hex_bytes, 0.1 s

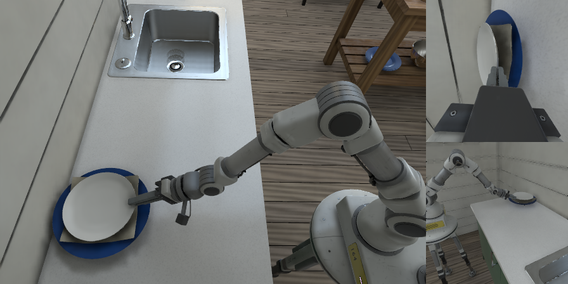R -188 761 299, -88 48 -6, 47 88 4, 3. Camera 835, 4 83 56, 100 -4 0

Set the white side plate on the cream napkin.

8018328137F37FA809FFF
